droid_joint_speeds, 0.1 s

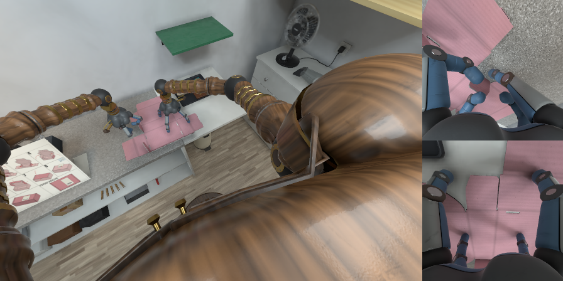R joints 26 65 -94 69 67 -78 -89, 769 -118 17, 0 0 -100, -72 70 0, 195, tips 0 -110 179, 110 0 179, 0 110 179, -110 0 178. L joints 26 84 -116 70 93 -63 -47, 792 169 63, 0 0 -100, 3 100 0, 14, tips 0 0 178, 34 0 132, 0 -34 132, -34 0 132. Torso joints 522. Base. Camera 94 -33 848, 40 -24 -88, -51 -86 0

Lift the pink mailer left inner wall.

[-0.01, -0.01, 0.00, -0.02, 0.00, 0.01, -0.01, 0.05, 0.000, 0.000, 0.000, 0.000, 0.000, 0.000, 0.000, 0.000, 0.000, 0.000, 0.000, 0.000, 0.48, 0.08, -0.13, 0.58, -0.18, 0.13, 0.13, 0.93, 0.000, 0.000, 0.000, 0.000, 0.000, 0.000, 0.000, 0.000, 0.000, 0.000, 0.000, 0.000, 0.005, 0.000, 0.000, 0.00]
